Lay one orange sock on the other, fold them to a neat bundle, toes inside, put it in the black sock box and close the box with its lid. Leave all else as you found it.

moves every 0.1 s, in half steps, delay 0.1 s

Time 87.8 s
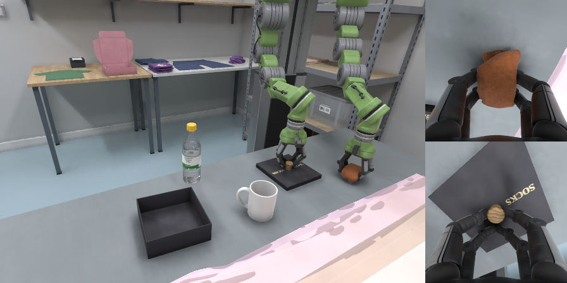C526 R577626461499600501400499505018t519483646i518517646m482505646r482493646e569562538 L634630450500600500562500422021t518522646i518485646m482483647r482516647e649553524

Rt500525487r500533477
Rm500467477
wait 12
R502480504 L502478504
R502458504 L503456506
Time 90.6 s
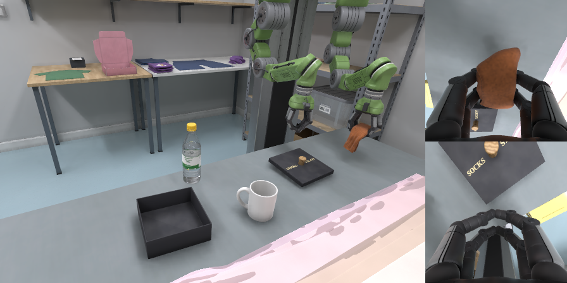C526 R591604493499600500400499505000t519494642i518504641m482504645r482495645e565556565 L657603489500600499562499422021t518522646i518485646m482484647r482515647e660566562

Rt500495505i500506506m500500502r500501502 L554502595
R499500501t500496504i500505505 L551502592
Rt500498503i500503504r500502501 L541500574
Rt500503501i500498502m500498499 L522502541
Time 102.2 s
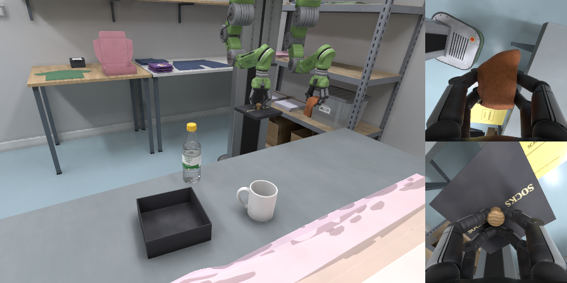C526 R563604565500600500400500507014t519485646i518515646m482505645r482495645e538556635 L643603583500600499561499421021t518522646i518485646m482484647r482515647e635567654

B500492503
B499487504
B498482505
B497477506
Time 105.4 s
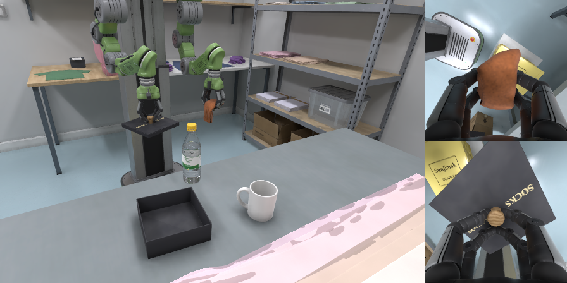C526 R433604509500600500404500471014t519485646i518515646m482505645r482495645e387556569 L501603555500600499585500448021t518522646i518485646m482484647r482515647e472567620

B494435519
B494437518
B495439518
B495442517
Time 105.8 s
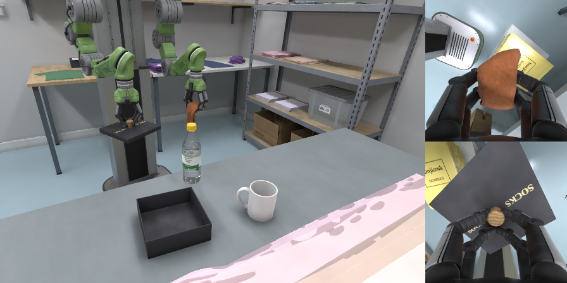C526 R415604496500600500406500465014t519485646i518515646m482505645r482495645e365556553 L480604545500600500588500453021t518522646i518485646m482484647r482515647e447567609

B495445516
B495448516
B496451515
B496454514
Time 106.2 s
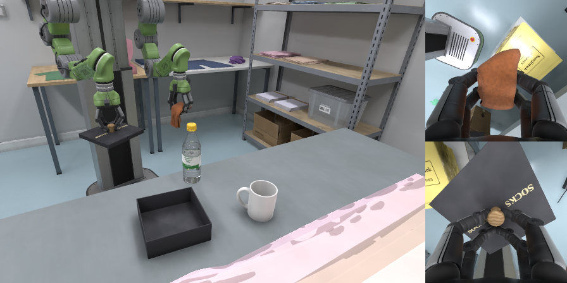C526 R402604486500600500408500462014t519485646i518515646m482505645r482495645e348556539 L465604538500600500590500457021t518522646i518485646m482484647r482515647e426567599

B496458512
B496462511
B497466510
B497469509
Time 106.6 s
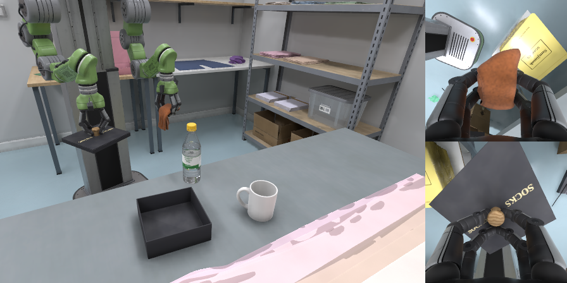C526 R389604476500600500409500458014t519485646i518515646m482505645r482495645e335556527 L451604530500600500592500460021t518522646i518485646m482484647r482515647e411567590

B497473508
Ri501464479m500468478 B498477507
B498482506
Ri501464479 B498486504
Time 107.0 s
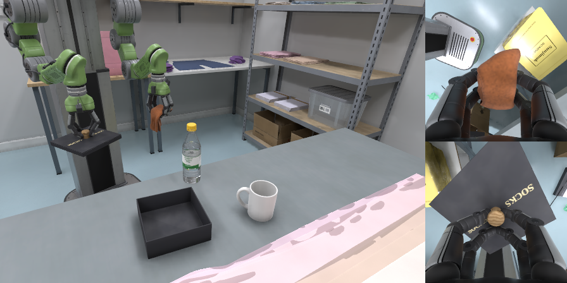C526 R383604470500600500410500456014t519485646i518515646m482505645r482495645e326556519 L443603526500600500593500462021t518522646i518485646m482484647r482515647e401567585

Ri501464479 B499490503
Ri501464479 B500495502
Ri501464479 B501497501
Ri501464479 B504494502
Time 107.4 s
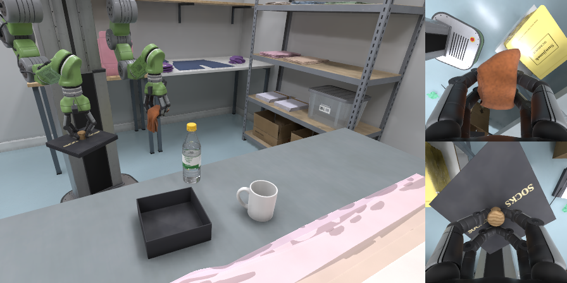C526 R381604468500600500411500455014t519485646i518515646m482505645r482495645e323556516 L440603524500600500593500463021t518522646i518485646m482484647r482515647e397567582

Ri501464479 B510488505
Ri501464479 B516480508
Ri501464479 B521473511
Ri501464479 B526466513
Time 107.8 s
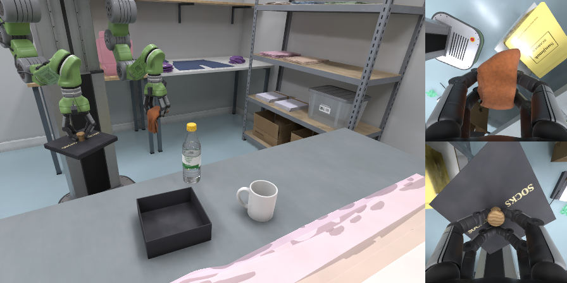C526 R382603462500600500412499453014t519485646i518515646m482505645r482495645e323556510 L440603519500600499594500465021t518522646i518485646m482484647r482515647e396567577

Ri501464479 B531461516
Ri501464479 B535456518
Ri501464479 B538453520
Ri501464479 B541449521
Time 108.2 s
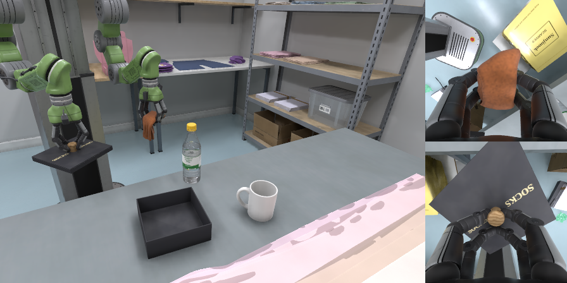C526 R384604441500600500414500449014t519485646i518515646m482505645r482495645e323556489 L440604501500600499595500469021t518522646i518485646m482484647r482515647e393567559

Ri501464479 B543447522
Ri501464479 B545445522
Ri501464479 B545444523
Ri501464479 B545444523
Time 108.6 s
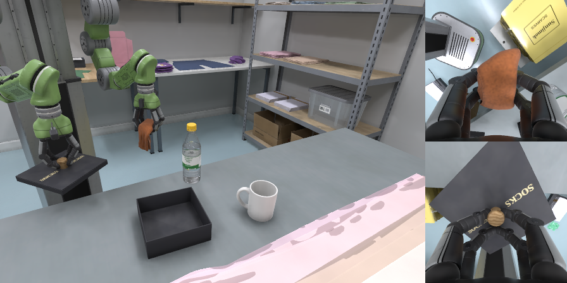C526 R389604415500600500417500444014t519485646i518515646m482505645r482495645e325556459 L440604478500600499597500476021t518522646i518485646m482484647r482515647e390567534

Ri501464479 B544445522
Ri501464479 B542448521
Ri502464479 B539451520
Ri502464479 B536455519
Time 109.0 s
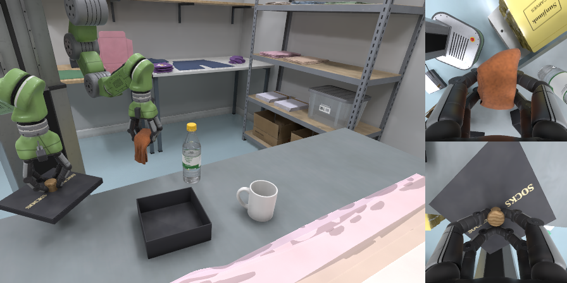C526 R395604388500600500421500438014t519485646i518515646m482505645r482495645e328556428 L443604455500600500598500482021t518522646i518485646m482484647r482515647e389567507

Ri502464479 B533459517
Ri502464479 L499498504 B528465514
Ri502464479 B523471512
Ri502464479 B518478509
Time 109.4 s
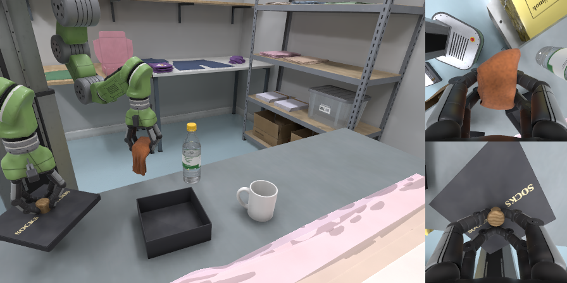C526 R401604370500600501424500435014t519485646i518515646m482505645r482495645e333556405 L445604439500600500599500487021t518522646i518485646m482484647r482515647e389567487

Ri502464479 B512484506
Ri502464479 B506492503
Ri502464479
Ri502464479
